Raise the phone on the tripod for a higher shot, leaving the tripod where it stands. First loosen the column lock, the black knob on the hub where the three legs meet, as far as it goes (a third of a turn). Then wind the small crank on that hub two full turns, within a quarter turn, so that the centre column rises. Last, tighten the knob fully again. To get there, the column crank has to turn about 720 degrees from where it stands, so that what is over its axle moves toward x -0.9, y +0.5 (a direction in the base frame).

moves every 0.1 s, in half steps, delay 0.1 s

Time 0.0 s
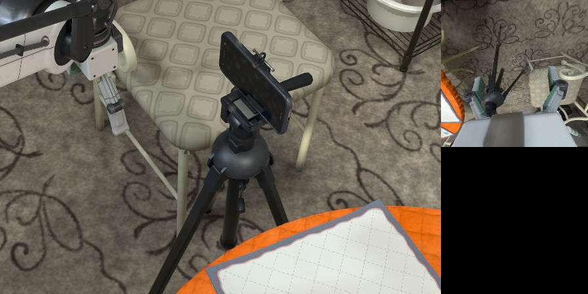C554 R465734441500600500443500582126e416620337

hold
B500502498
B500508493
B500516487
B500525480
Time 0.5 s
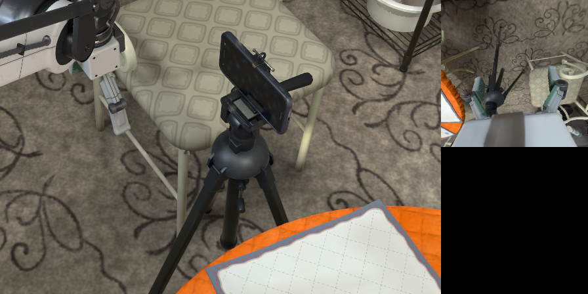C554 R466734442500600500444500583126e415620340

B499532474
B498539468
B498546463
B496551458
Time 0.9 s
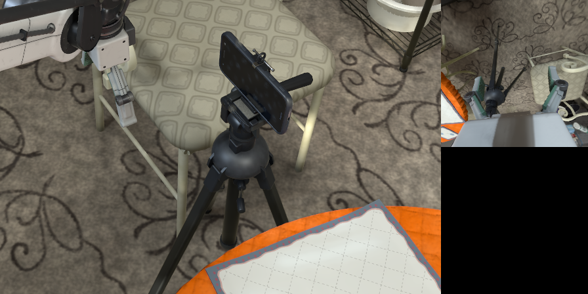C554 R471734447500600500453500588126e410620350

B493555454
B492559450
B489562447
B485564444
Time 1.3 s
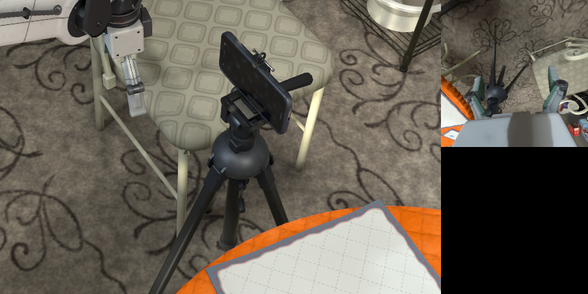C554 R477734453500600500466500594126e402620366

B483564443
B480562442
B478560443
B477557444
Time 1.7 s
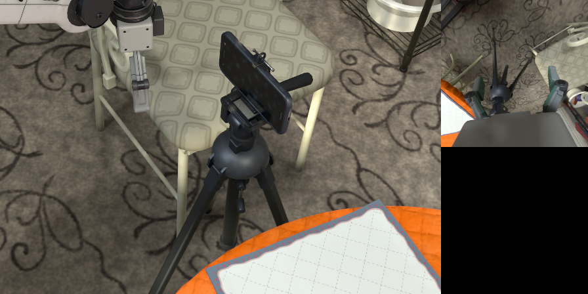C554 R480733455500600500484500599126e392620382

B475553445
B474549447
B474544450
B475539454
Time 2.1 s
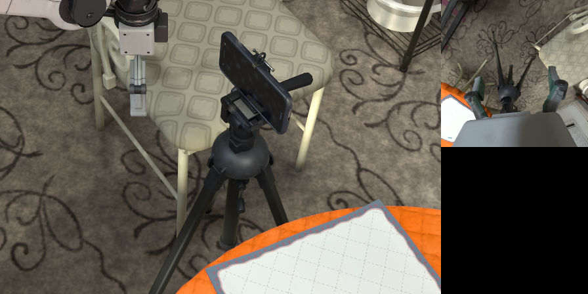C554 R482734452500600500500500600126e383620395

B477533459
B480528464
B483523469
B485517474
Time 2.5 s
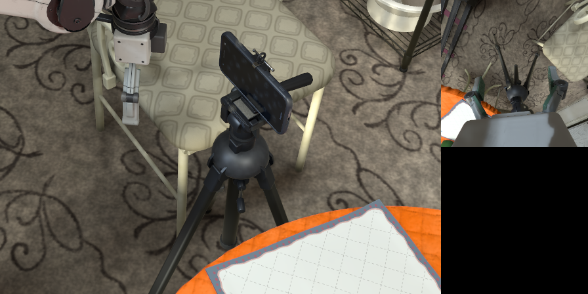C554 R481734447500600500511500599126e376620402

B488512481
B493508488
B497504494
hold
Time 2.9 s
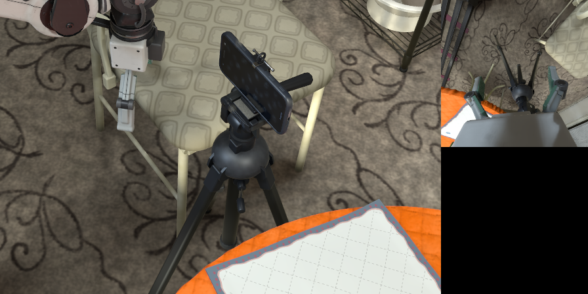C554 R481734445500600500515500599126e374620404

hold
hold
hold
hold
R500506500
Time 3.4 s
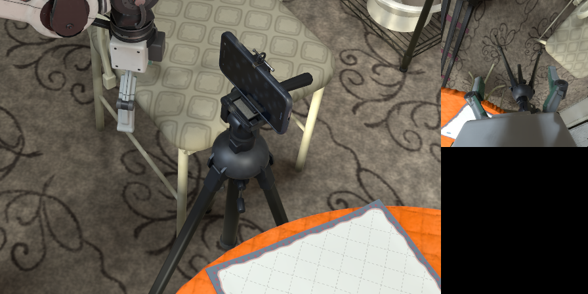C554 R481734445500600500515500599126e374620404

R500518500e500518500
R500534500e500536500
R500550500e500550500
R500560500e503554502
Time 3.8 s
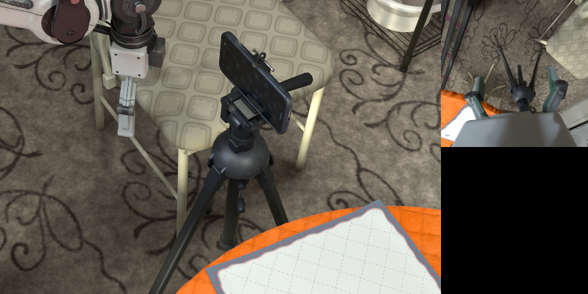C554 R481739445500600500515500599126e374625404

R500560500e503552502
R500554500e502550501
R500548500e500548500
R500548500e500548500
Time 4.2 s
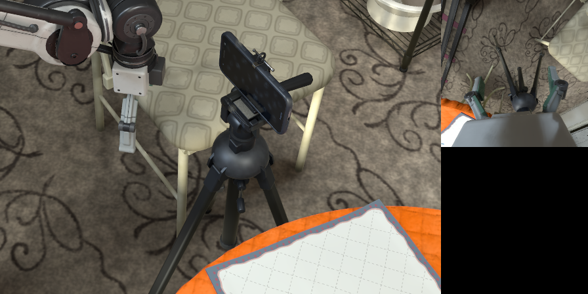C554 R481750445500600500515500599126e374634404

R500548500e500548500
R500546500e498548499
R500538500e497546498
R500524500e494534499
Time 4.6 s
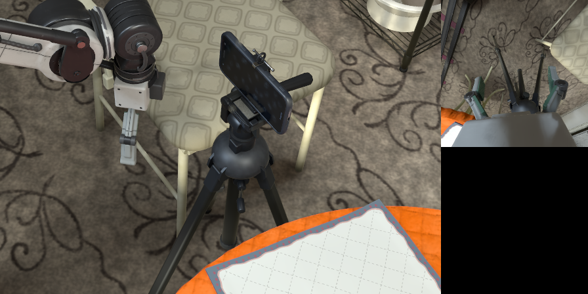C554 R481758445500600500515500599126e374643404

hold
hold
hold
hold
hold
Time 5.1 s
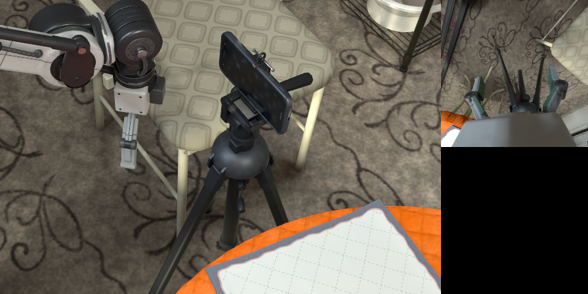C554 R481759445500600500515500599126e374645404

R505508508499506486460
R508514514498512471460
R509518519499516462460
R511518521500516461460
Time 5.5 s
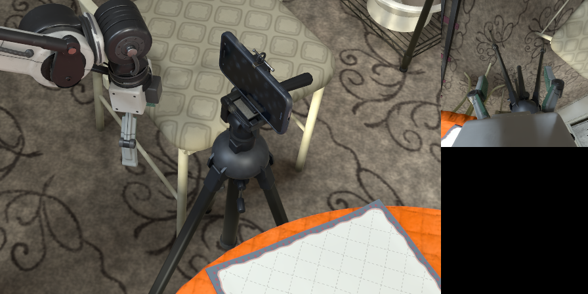C554 R482761447514599499521498598102e370644404

R513518517501516459460
R513516517499516458460
R514516515499518458466
R514514515498518460500
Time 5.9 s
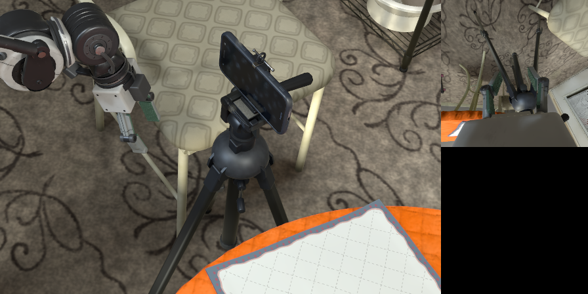C554 R484765450539592496530491595045e366642405

R516514512500516461500
R517514510500516461500
R518514508501516459500
R518514508499516458500
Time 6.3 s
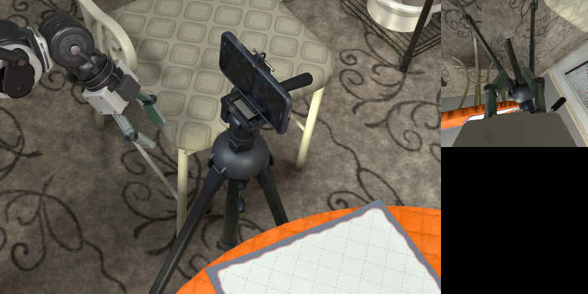C554 R487767452560579491537483591040e367643409

R519514507498516460500
R520512505498518460500
R521510503500518461500
R523510504500518461500
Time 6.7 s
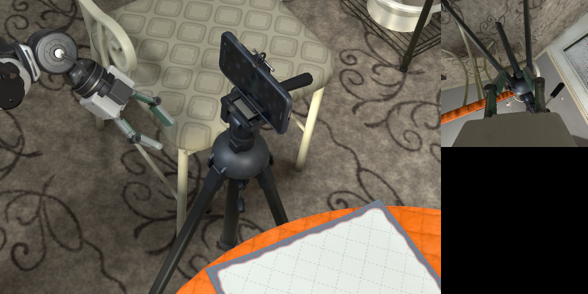C554 R491769453577561483541473587040e372648416

R523510500498516460500
R525510501498516460500
R524508498498516460500
R525508496500518461500
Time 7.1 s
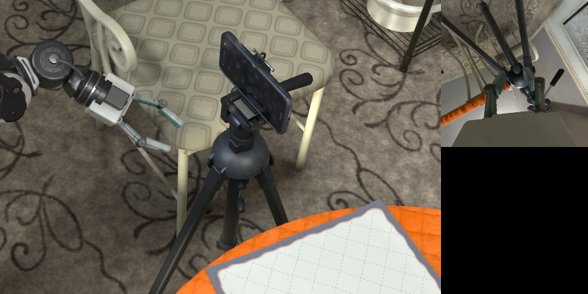C554 R496771453588540474541462583040e381656425

R526508495498518460500
R527508493498518460500
R528506491498518460500
R528506491500516461500
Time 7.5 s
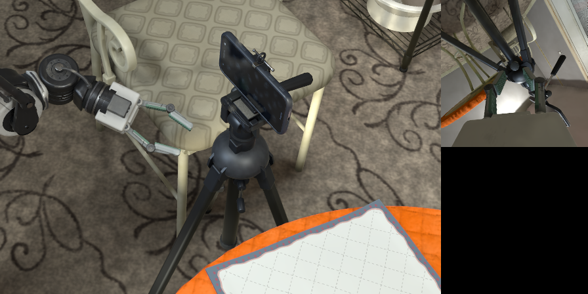C554 R501772452592517464540452579040e391667434

R526504492499514467500
R518504492499510474500
R510500494499506486500
hold
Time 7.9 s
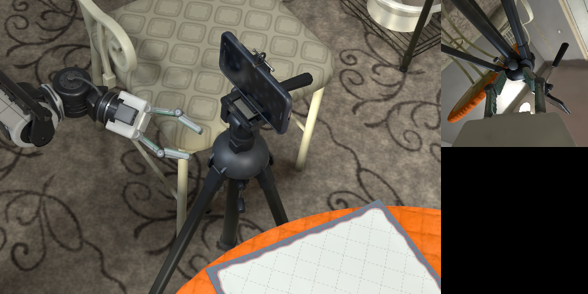C554 R504773450591501458536446576040e398677439

hold
hold
R525508489500500500497
R547514479
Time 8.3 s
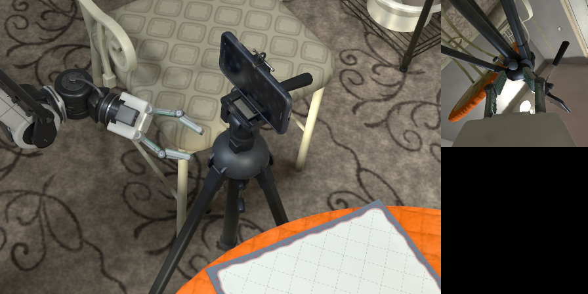C554 R505773450590500457536446576037e398677439

R553514478
R538508483
R519502491
R509500496
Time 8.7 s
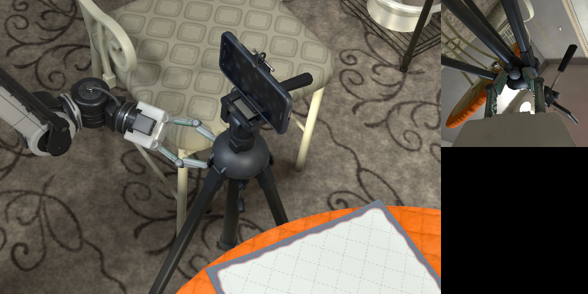C554 R513775446590500457536446576037e403680436

hold
hold
R500500500500500500479
hold
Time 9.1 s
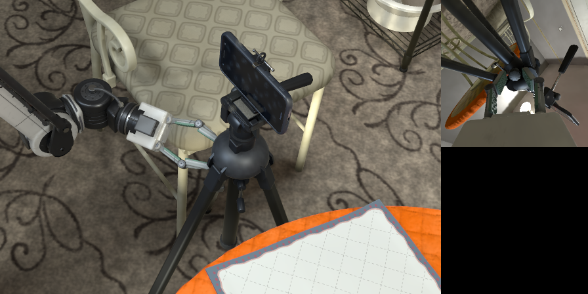C554 R514775446590500457536446576035e403680436

hold
hold
hold
hold
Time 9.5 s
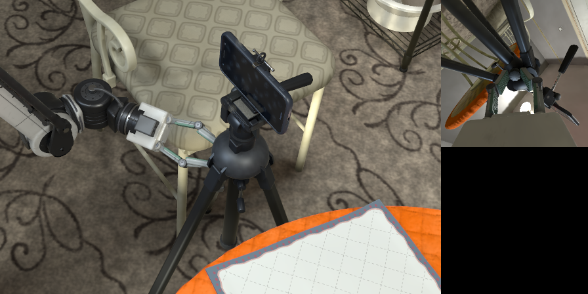C554 R514775446590500457536446576028e403680436

R500500500494500503500
R499500497461500519500
R499502497422500537500
R499502497394500549500
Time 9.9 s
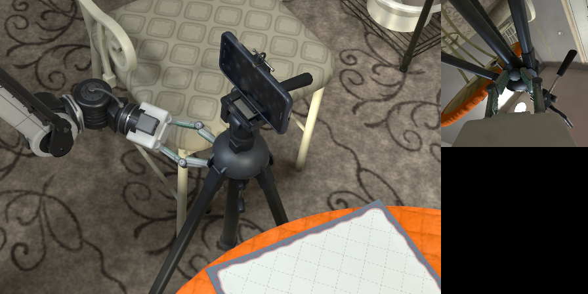C554 R514775446590500457540467585028e403680436

R498500496387500554500
R498500496393500551500
R499500497406500544500
R499500497435500531500
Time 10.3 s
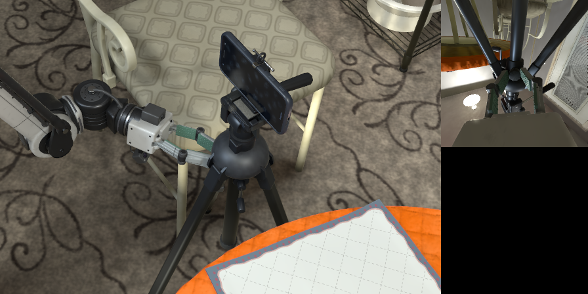C554 R513775446590500457539539583028e403680436

R499500497461500519510
R498500499483500509509
R500500500494500503500
hold
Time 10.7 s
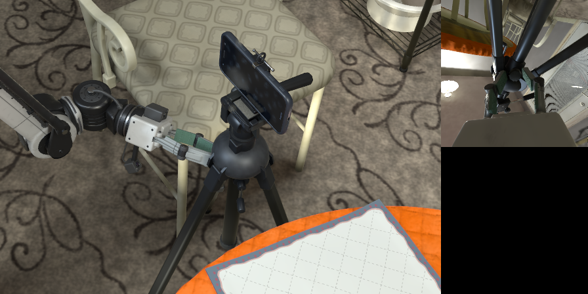C554 R513775445590500457535556575037e403680436

R500500500506500497500
R500500500539500481500
R501500503578500463500
R502502504604500450500
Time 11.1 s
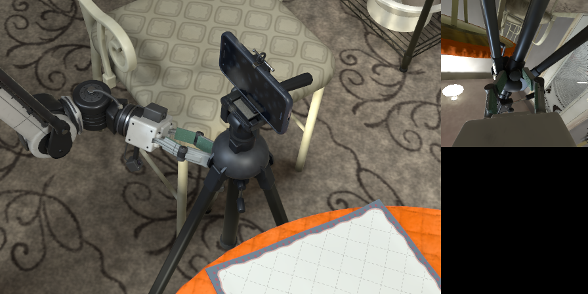C554 R513775446590500457540534585037e403680436

R501500503610500447500
R501500503606500451500
R501500503593500457500
R502500501565500469500
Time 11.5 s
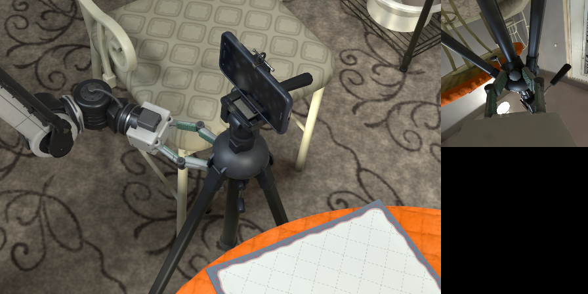C554 R514775446590500457539456581037e403680436

R500500500536500482500
R500500500516500493500
hold
hold
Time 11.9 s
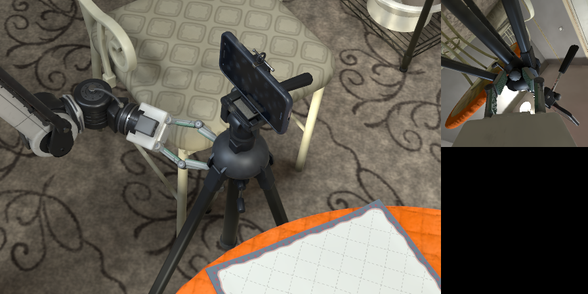C554 R514775446590500457536446576037e403680436

R500500500500500500479
hold
hold
hold
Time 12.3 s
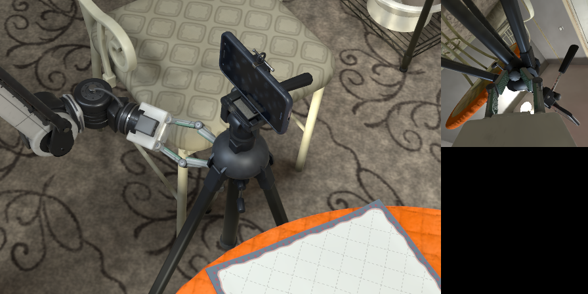C554 R514775446590500457536445576028e403680436

hold
hold
R500500500494500503500
R498500499459500518500
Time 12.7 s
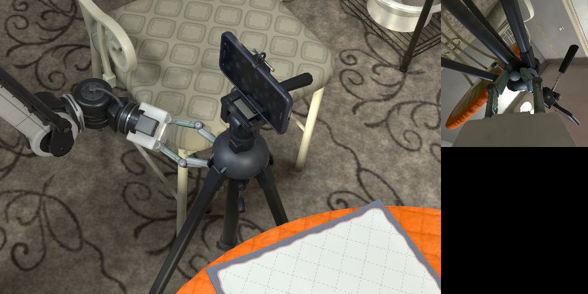C554 R514775446590500457536446576028e403680436

R499500497420500536500
R498500496396500550500
R498500496392500552500
R498500496404500545500
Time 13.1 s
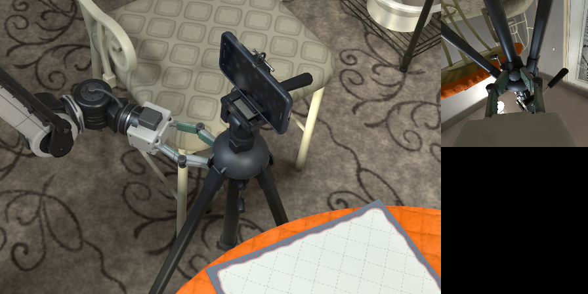C554 R514775446590500457543505590028e403680436

R499500497419500538500
R499500497438500531500
R499500497452500523500
R498500499470500515500
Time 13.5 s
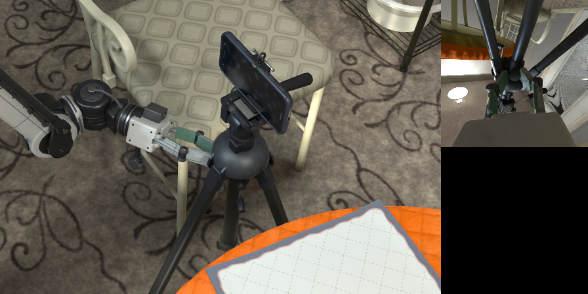C554 R513775446590500457537548579029e403680436

hold
hold
hold
R500500500532500484500
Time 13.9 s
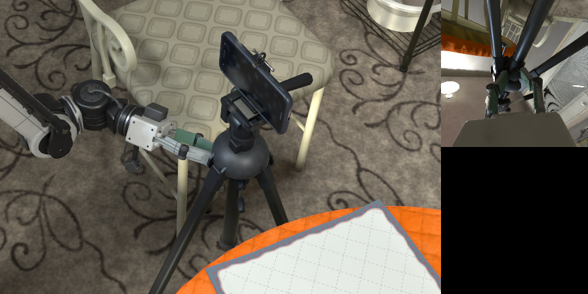C554 R513775446590500457536554576028e403680436

R502500501571500466500
R501500503601500451500
R501500503607500449500
R501498503594500456500
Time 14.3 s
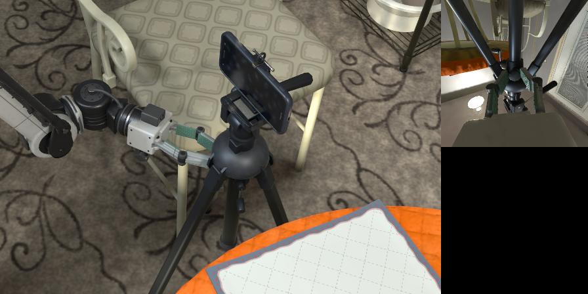C554 R514775446590500457543499590028e403680436

R500498500574500465500
R500498500552500475500
R500498500532500484500
R500498500517500491500
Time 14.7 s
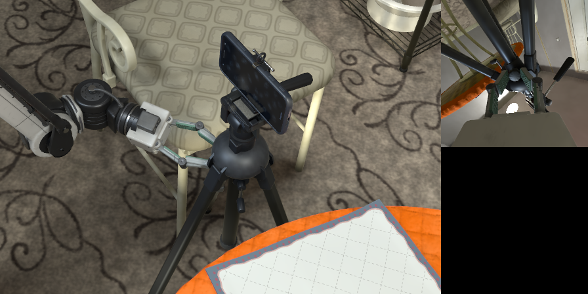C554 R514775446591500457539460583028e403680436

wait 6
R499498497
hold
hold
R500498500501500498510
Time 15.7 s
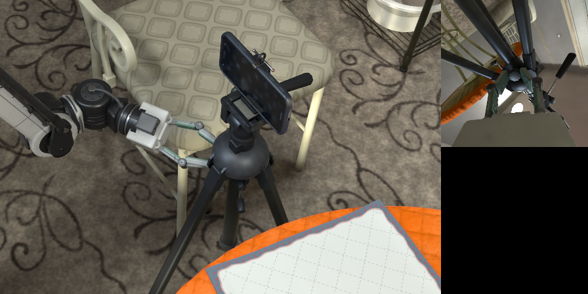C554 R514775446591500458538457582028e403680436

R500498500501500498508
hold
R500500500
R494500503
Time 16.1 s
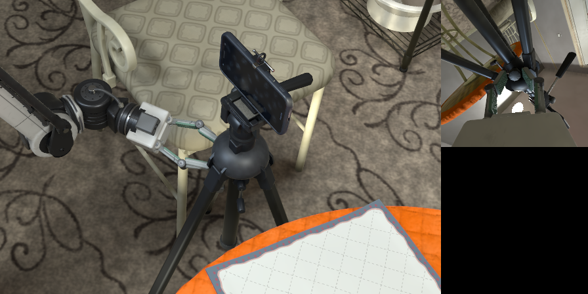C554 R514775446591500457538456581036e403680436

R484500507
R471494506507498504488
R458486496520492509500
R453478486531488514500
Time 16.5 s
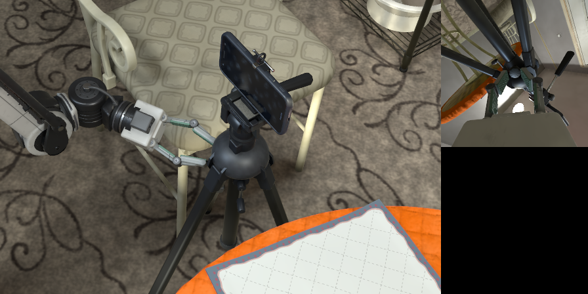C554 R509774447591504459538453580024e399676436

R454476475536484517500
R462478470536484517500
R468480465537484515500
R476484462537484515500
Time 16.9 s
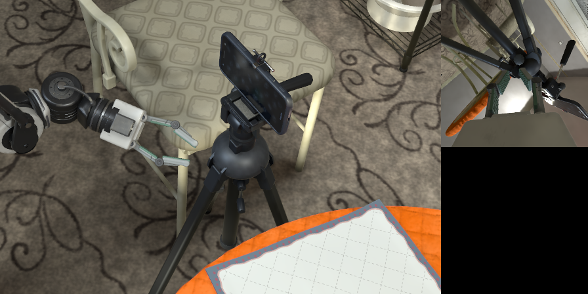C554 R502770442593522471536439571024e389661425

R482486459536484517500
R489488456536484517500
R495490453538484518500
R501494452539484516500
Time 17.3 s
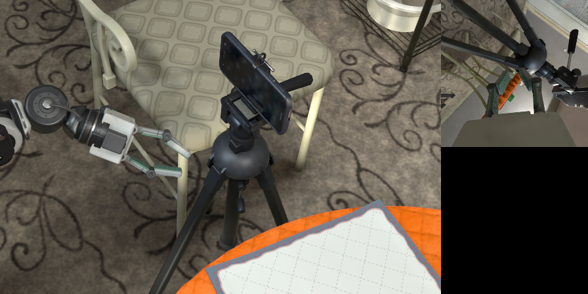C554 R499768434592537487537428559024e381651412

R507496453537482515500
R512500456537482515500
R518502457536484517500
R523506460538484518500
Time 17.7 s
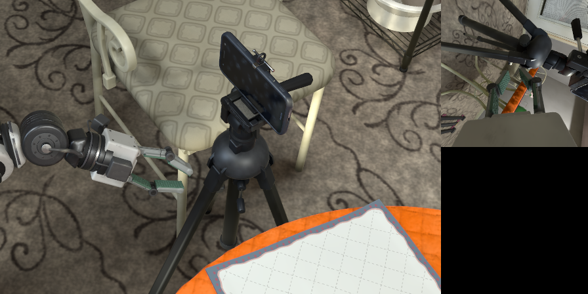C554 R501768425588547507539419544024e377647401

R527510462539484516500
R533514468539484516500
R537518473537484515500
R543520479537482515500
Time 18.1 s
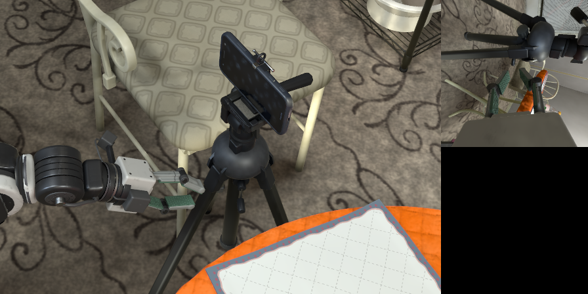C554 R507770419581552527545415528024e381648393

R548524486537482515500
R552528494539482516500
R555534502539484516500
R551536507535486516500
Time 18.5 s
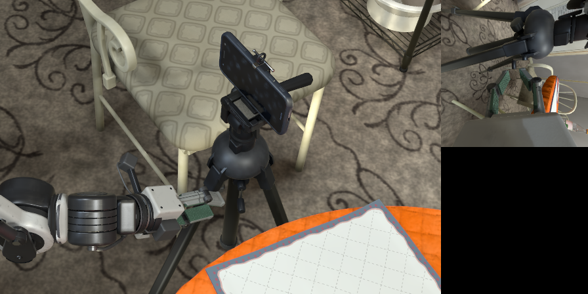C554 R516775417572550548551415513024e393655387

R542532511528488512500
R529522510518490508500
hold
hold
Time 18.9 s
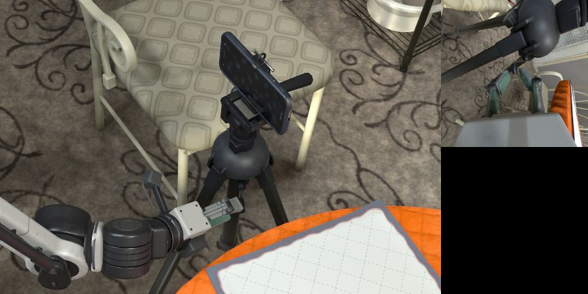C554 R522780419566547559555417505024e402662384

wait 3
R500502500
R501502503
hold
hold
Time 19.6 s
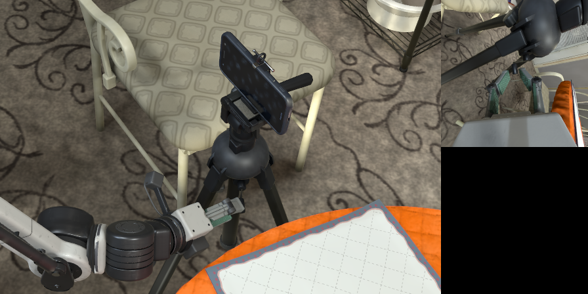C554 R522780419566547559556417505024e402663384

hold
R510508506
R519514511
R522516513
R514510511
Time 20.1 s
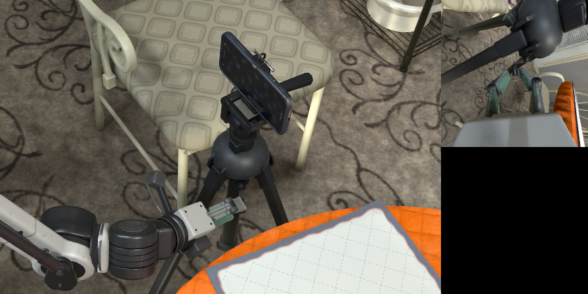C554 R525782420566547559556417505024e405665385

R509506508
hold
hold
hold
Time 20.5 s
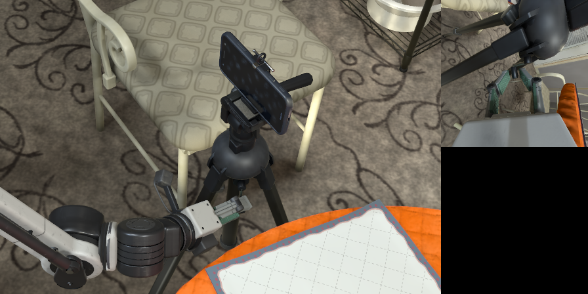C554 R526783422566547559556417505024e406666385

R500500500500500500476
hold
hold
hold
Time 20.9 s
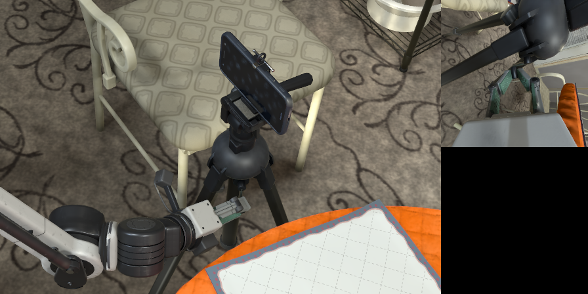C554 R526783422566547559556417505014e406666386

hold
hold
R503502499500500493500
R507502500502500478500
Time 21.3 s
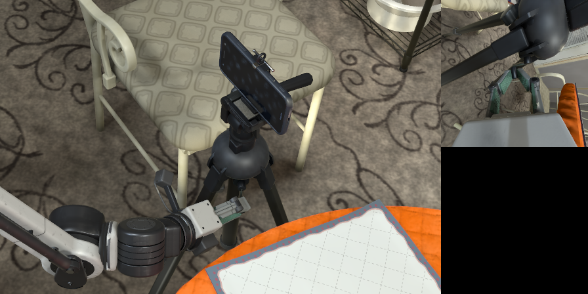C554 R526783422566547559555417505013e406666386

R512504500504500463500
R513502501503500455500
R512502500504500463500
hold
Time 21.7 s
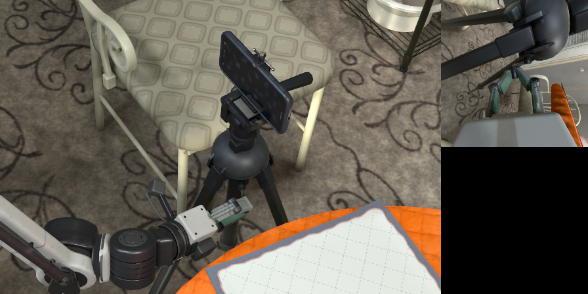C554 R528783422575528560533406503013e412672385

R503502499500500493500
hold
hold
R506502501500500484500
R511500502502500469500
